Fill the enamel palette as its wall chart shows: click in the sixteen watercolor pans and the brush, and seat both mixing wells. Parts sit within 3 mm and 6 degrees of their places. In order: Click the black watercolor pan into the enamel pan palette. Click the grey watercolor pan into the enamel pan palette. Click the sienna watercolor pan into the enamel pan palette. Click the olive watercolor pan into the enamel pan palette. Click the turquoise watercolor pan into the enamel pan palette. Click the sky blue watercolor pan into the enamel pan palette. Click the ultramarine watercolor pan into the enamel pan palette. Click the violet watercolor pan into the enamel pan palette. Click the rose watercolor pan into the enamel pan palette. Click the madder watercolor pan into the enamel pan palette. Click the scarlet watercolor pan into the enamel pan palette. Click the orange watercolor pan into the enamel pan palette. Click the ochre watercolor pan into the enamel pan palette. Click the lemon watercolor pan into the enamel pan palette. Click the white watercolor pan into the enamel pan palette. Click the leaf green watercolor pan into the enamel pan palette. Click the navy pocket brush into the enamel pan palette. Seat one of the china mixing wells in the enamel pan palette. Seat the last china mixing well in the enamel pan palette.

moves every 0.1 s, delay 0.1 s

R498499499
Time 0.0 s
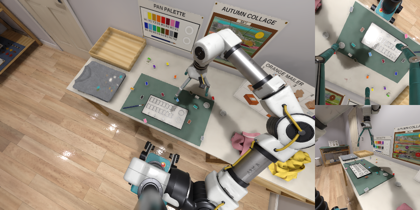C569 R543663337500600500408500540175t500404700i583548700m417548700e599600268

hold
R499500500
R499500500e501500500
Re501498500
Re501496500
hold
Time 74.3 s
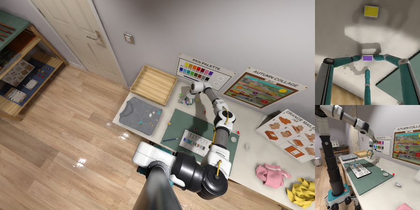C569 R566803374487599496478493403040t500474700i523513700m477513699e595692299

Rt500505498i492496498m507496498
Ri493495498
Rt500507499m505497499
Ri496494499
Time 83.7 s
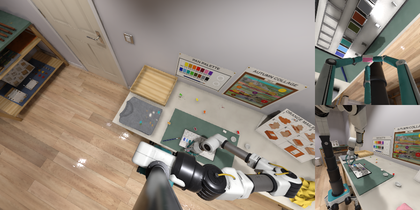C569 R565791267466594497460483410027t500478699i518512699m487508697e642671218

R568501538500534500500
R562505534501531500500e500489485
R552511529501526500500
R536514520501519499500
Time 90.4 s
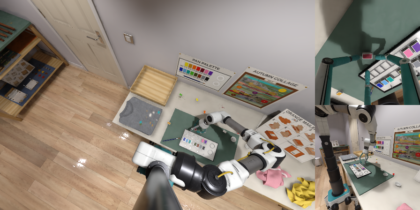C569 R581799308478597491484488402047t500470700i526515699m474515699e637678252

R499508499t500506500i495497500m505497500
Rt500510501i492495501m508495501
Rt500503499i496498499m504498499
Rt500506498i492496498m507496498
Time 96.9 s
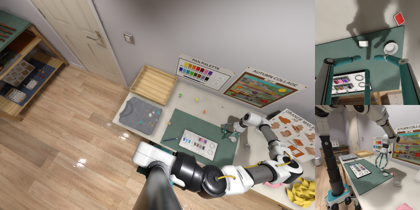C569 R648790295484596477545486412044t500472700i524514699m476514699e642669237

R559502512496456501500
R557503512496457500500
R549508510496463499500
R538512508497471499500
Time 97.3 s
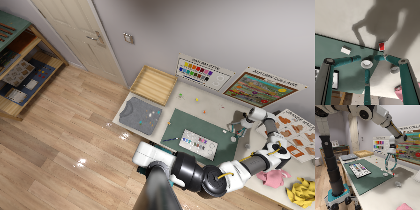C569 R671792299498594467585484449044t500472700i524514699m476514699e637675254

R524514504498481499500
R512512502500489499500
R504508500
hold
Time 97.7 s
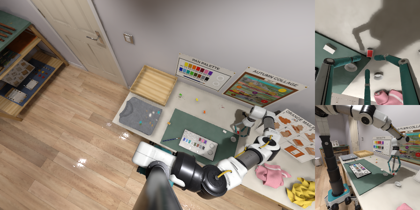C569 R678796300504594466592483464044t500472700i524514699m476514699e633679260

R498500499500500499500
hold
hold
hold
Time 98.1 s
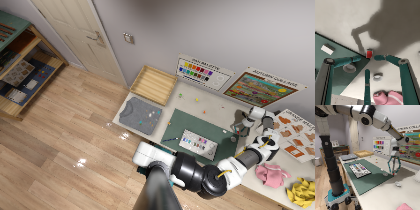C569 R678797300505594466592483465044t500472700i524514699m476514699e633679260

hold
hold
R498497499
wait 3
R500500499500502500500t500502500i498499500m502499500
R501504500500505500500t500504499i496497499m505498499
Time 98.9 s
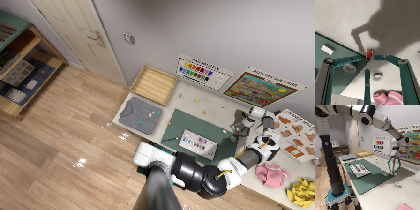C569 R678797300505594466592483465044t500472700i524514699m476514699e633679260

R502509500500507500500t500501500i499499500m501500500
R502511500500507500500t500503499i497498499m503498499
R500513498t500505499i494497499m505497499
R499511498t500504501i497498501m503498501
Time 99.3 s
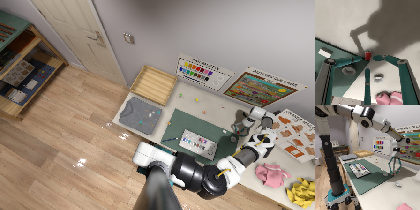C569 R679800300502594466589483458036t500476699i521512699m479512699e629685265

R498508498t500507501i494497501m506497501
R498504499t500501501i501501501m499500501
Rt500505498i493496498m507496498
R497499498t500503500i498499500m502499500
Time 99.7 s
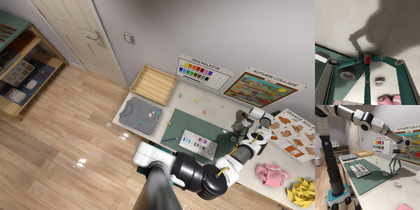C569 R679803300501594466589483457024t500482700i516509699m484509699e627688267

Rt500504500i497498500m503498500
Rt500498501i502501501m502499501
Rt500501499i498498499m501499499
Rt500505498i493495498m505497498
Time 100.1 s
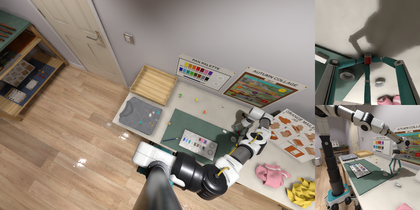C569 R680804300502594466589483457020t500483700i515510699m487507699e627688267

Rt500507498m505497498
hold
R496497498i495495498
Ri495494498
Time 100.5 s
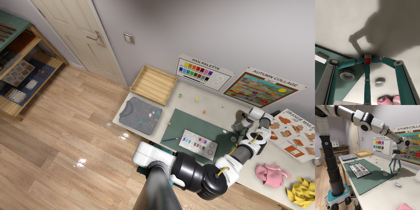C569 R680804300502594466589483457016t500485699i513509699m490505698e626688267

Rm502499500
R497497498
hold
hold
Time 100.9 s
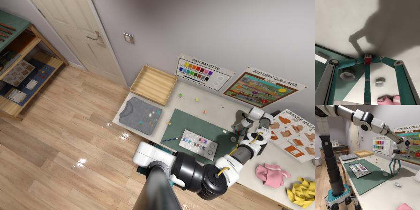C569 R679804300502594466589483457015t500485699i513509699m491505698e627688267

R497497501
R497496504i495493498
R496496509
R496496511
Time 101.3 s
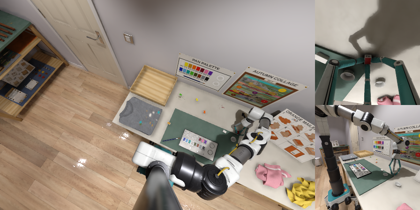C569 R679803301502594466589483457015t500485699i513509699m491505698e626689269

R495497511
R496497508t500503499i497494498
R496498504t500501500i499498500m501500500
Rt500499500i500501500m499500500
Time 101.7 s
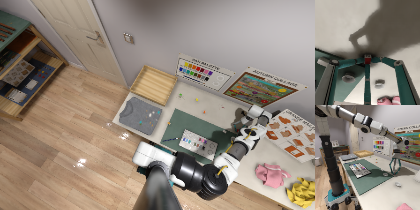C569 R679803305501594466589483457015t500485699i513509699m491505698e621692274

R495497498t500499500i501501500m498501500
R495495498t500498500i502501500m498501500e503499496
R496491498t500498500i503501500m497502500
R497486497500501499500t500498500
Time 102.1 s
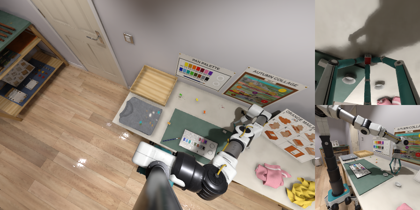C569 R679803306502594466589483457019t500482699i515511700m490506698e619693276

R496486496501505500500t500493500i506503500m490506501
R496489496502509500500t500497500i502500500m494503501
R496494496503516500500t500493500i506502500m491505501
R496496497503521500500t500490500i508504500m490506501
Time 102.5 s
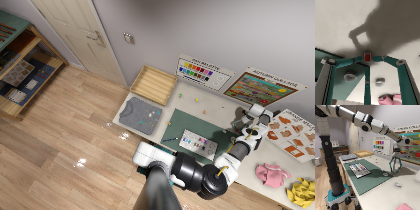C569 R679800306500594467586483452032t500477699i520512700m482510699e623689273

R495496496503523499500t500491501i508504500e484519508
R494496496503520499500t500496500e492516500
R494494498502515499500e505505488
R494495497502513499500e512497485
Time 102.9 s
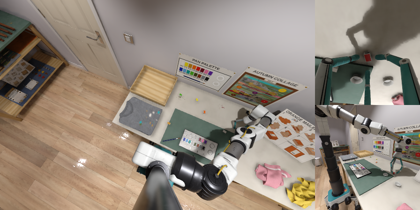C569 R678800305493595470573484434051t500468700i528516700m473516700e619693275

R495496495502513499500e514494486
R495497494502513500500e509496488
R495497494502513500500e503504491
R496496495502515499500e502504493
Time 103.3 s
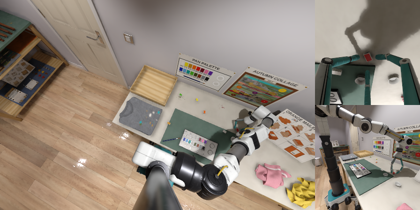C569 R678800306490596473562485423051t500468699i528516700m472516700e623692271

R495496494503524498500e512492488
R494496495504534497500e521479480
R493494496505540496500e527474471
R494493498504543496500e523477470
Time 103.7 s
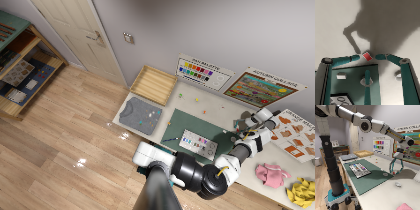C569 R677800305485597479541487410051t500468699i528516700m472516700e626689267

R494494499504543495500e520482470
R494495500503543495500e516484472
R494495500503541495500
R495496500502536496500
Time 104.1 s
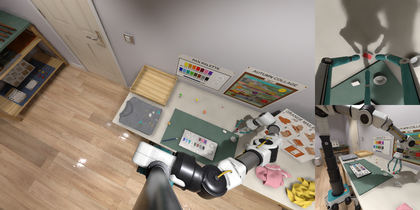C569 R676800306483598491492490401051t500468699i528516700m472516700e634679257

R496497500501528497500
R497498500501519498500
Re500505495
R498497499500504499500
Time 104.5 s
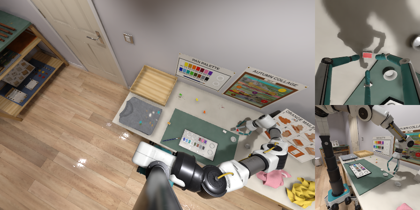C569 R675799307486599499456493410051t500468699i528516700m472516700e638675250

hold
hold
hold
hold
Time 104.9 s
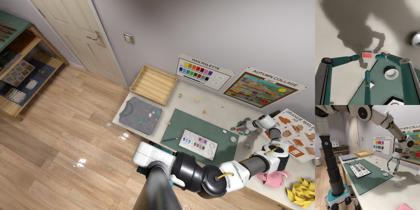C569 R675799307486599499454493411051t500468699i528516700m472516700e638675249

hold
hold
R498499499
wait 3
R499503500500501500500
R499507500500502500500t500502500i498499500m502499500
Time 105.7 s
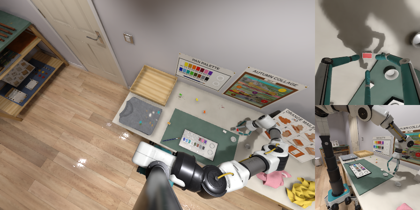C569 R675799307486599499454493411051t500468699i528516700m472516700e638675250

R499510500500503500500t500503500i495497499m505497499
R499509499t500501500i498499500m502499500
R498507499t500506500i495497500m505497500
Rt500511500i491495500m508495500
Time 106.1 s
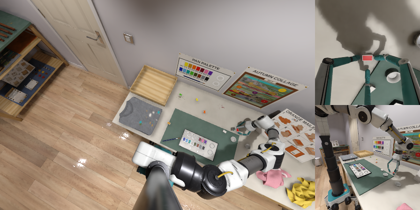C569 R676803307486599499452493413045t500470699i525514699m476514699e636679251

R498501499t500503499i496497499m504497499
R498499499t500504499i493496498m507496498
Ri494495498
Rt500507499m506497499
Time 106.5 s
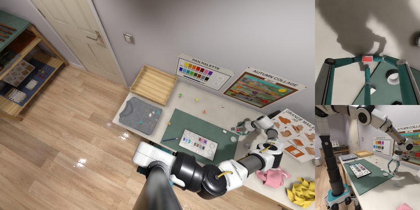C569 R676804307486599500452493413029t500477699i518512699m485509698e636680252

Ri496495499
Ri496494499
R498494499t500504499
R497488498i495493498
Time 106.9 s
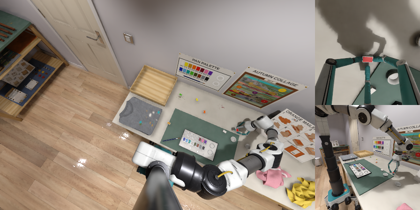C569 R676804307486599500452493413026t500478699i518513699m488507697e636680252

R492479497500501500500
R480469496500502500500
R464466493500505500500
R445469489500507500500e514466460
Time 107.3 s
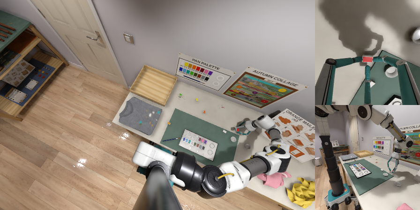C569 R672797307486599500451493413026t500478699i518512699m488507697e638674248

R431476486500509500500i496492498e511474459
R422484485500510500500e507480464
R419490485500511501500e504488470
R417494485500511501500e502494475
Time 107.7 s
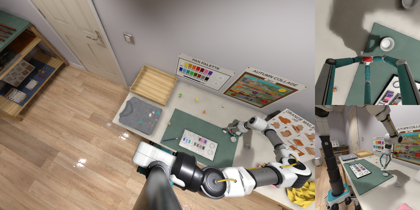C569 R651790303487599501442494419026t500478699i519511699m488507697e643662235

R417496484500511501500e501497481
R418497484500511501500e500500489
R418499484500512501500
R418501485500512501500
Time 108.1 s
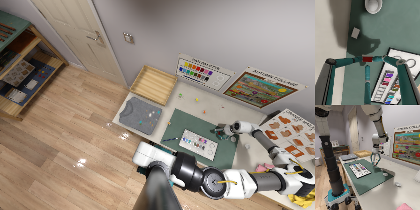C569 R621790297488599504431494428026t500477699i519511699m488507697e644660228

R418503484499511501500
R419504484499511501500e498514513
R426507486500510501500
R438512488500509501500
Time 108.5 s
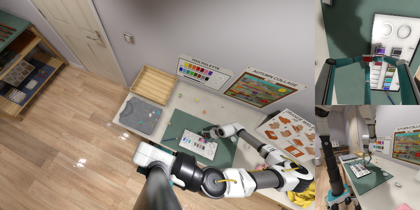C569 R594791292488599505422494437026t500477699i519511699m488507697e643664232

R455515491500506501500
R473515494
R487511497500502500500
hold
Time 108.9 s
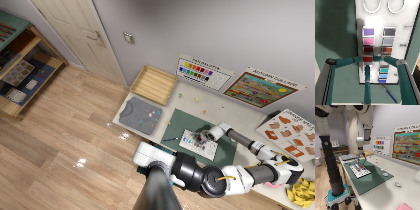C569 R583796290487599506419493442026t500477699i519511699m488507697e642669238

R498502499
hold
hold
hold
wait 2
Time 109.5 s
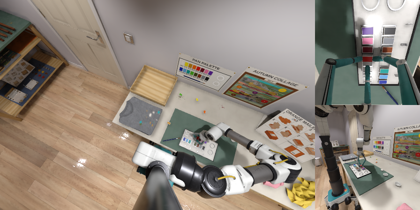C569 R583797290487599506419493442026t500477699i519511699m488507697e642669238

R499500500
hold
hold
R499499500
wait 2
R498500499500499500500
R498502499
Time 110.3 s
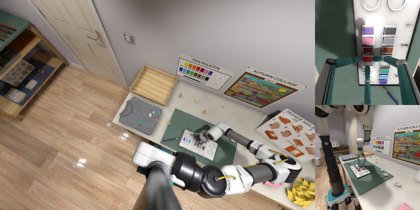C569 R583797290487599506419493442026t500477699i519511699m488507697e642669238

R497503499
R498504499500499500500t500503499i497495499
R498503499t500501500i499498500
Rt500499500i501500500
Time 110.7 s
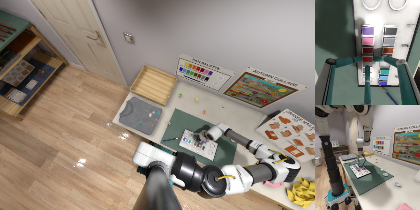C569 R583799290487599506420493441027t500477699i519511699m488507697e642670239

Rt500499500i501500500m499501500
R499498500t500498500i502501500m498501500
R499493500t500498500i502501500m497502500
R499488499t500499500i501500500m498501500
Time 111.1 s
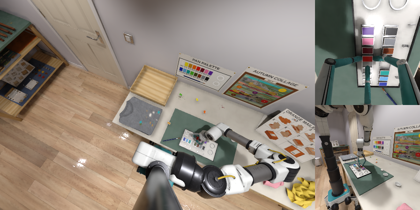C569 R583799290487599506420493441031t500475699i521513700m486508697e642670239

R502489498m495503501
R504493497t500502500i498498500m498501502
R505497497t500507501i493495500m504497502
R503500498t500511500i489494500m508495501
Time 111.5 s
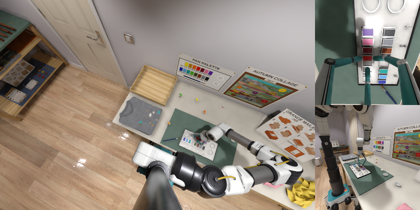C569 R584796289487599506420493441033t500476699i520512700m483510699e643669237

R501504499t500511500i489494500m508495500
R499508499t500505500i495497500
R499510499t500504500i496498500
R499511499t500501500i498499500m501499500e499502505
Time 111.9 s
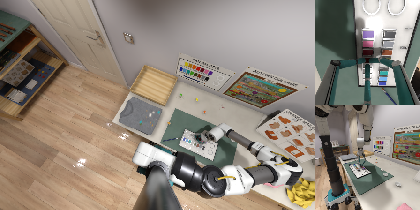C569 R585797289487599506420493441010t500487699i509506699m492505699e643669237

R499511499t500505499i493496498m506496498e499502505
Rt500504499e499503504
hold
hold
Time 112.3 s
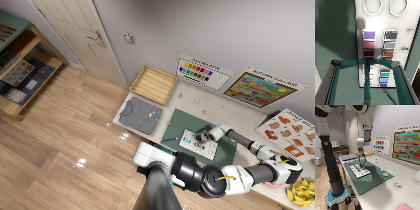C569 R586798290488599506420494441002t500491697i505505697m495502698e643669238

hold
R496501498
R496494498
R497489502t500499501i501498500m500501500
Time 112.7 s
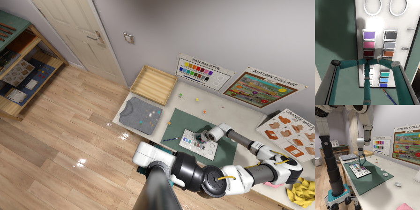C569 R586798290488599506420494441001t500490698i505504698m495501698e643669238

R500485508500499500500t500497501i504502501m496504501
R506482524500496500500t500490501i512506501m488509501
R513483541500494500500t500496501i506503501m494505501
R520486561500492500500t500494501i507504501m492505501e496495531
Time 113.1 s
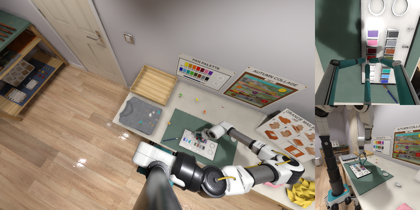C569 R587793294487599505421493439017t500484699i513507699m488507699e643667238

R525490574500491500500t500491500i508505500m492505500e492499542
R528494581500489500500t500485500i513508500m487507500e488503549
R529497583500489500500t500488500i511507500m489506500
R528500582501489500500
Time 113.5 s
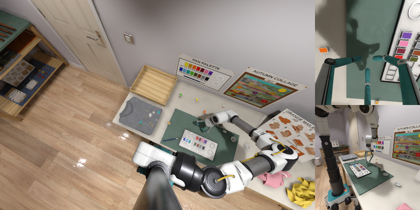C569 R595791318487599503428493431043t500472699i524514699m476514699e640667250

R527503579501490500500
R523508568501491500500
R518512554501493499500
R511514533501495499500
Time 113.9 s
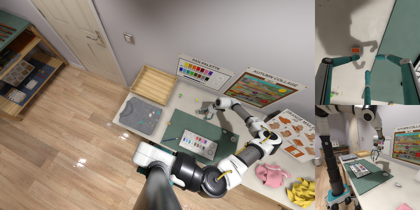C569 R604793343485599501437492423051t500468700i528516699m472516699e633672267

R505512517
R502508506
hold
hold
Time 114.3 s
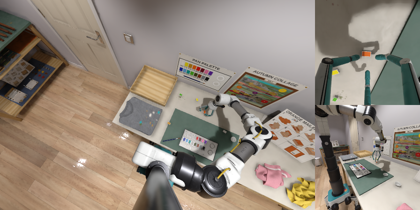C569 R607797349486599501439492421051t500468700i528516699m472516699e628677273

hold
hold
R500506500500504500500
R501513502500507500500t500502500i498499500m502499500
R500517502500507500500t500504499i496497499m505497499
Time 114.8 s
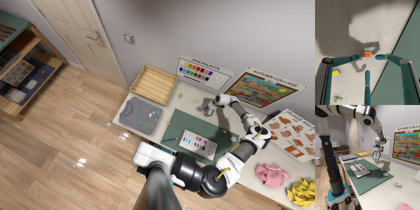C569 R607799350486599502437493423051t500468700i527516699m473516699e627678274

R500516502501505499500t500502500i499499500m502499500
R499511500t500506500i496497500m505497500
R499507499t500511501i492495501m508495501
Rt500503499i496498499m504498499
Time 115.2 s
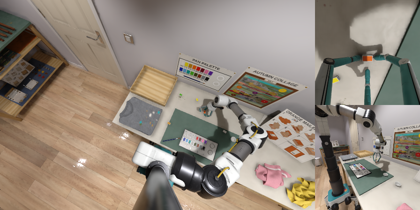C569 R607804350487599503433493426036t500476700i522512699m479512699e626681274

R499500500500500500500t500505498i492496498m508495498
Rt500504498i493495498
Rt500507499m506496499
Ri496494499
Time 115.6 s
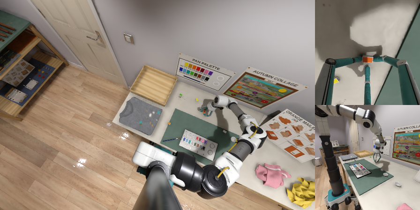C569 R607804350487599503433493426028t500478699i518513699m486508698e625682275

Ri496493499
R498495499
R498489498i495492498
R495479493500501500500
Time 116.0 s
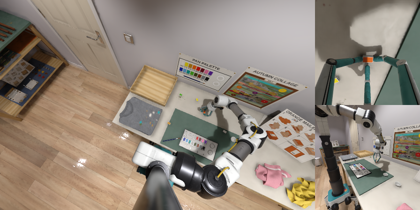C569 R607803350487599503433493426026t500479699i519512699m488507697e626681274

R491470484500502500500
R483468469500503500500e522472476
R475471453500505500500
R468478440500506500500
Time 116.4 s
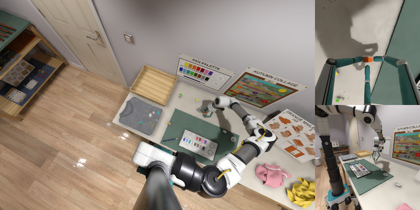C569 R603794342487599504431494428026t500479699i519512699m488507697e633672267

R464486432499507500500
R462493429499508501500
R462497428499508501500
R462501428499508501500e511496465
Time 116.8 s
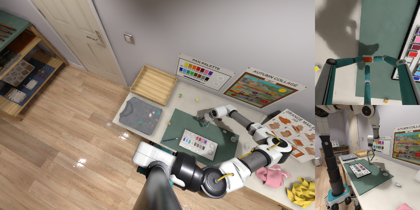C569 R592791320488599505425494434026t500479699i519512699m488507697e639667254

R462503429499507500500e509498468
R465507436499507500500e506502474
R471511446499506500500e503507480
R479515461e501509488
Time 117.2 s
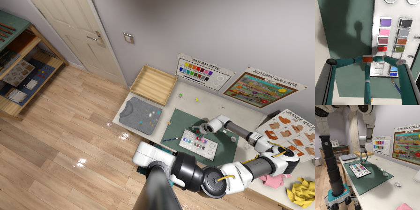C569 R582793300488599506420494440026t500479699i519512699m488507697e641667247

R487515477
R493512489
hold
hold
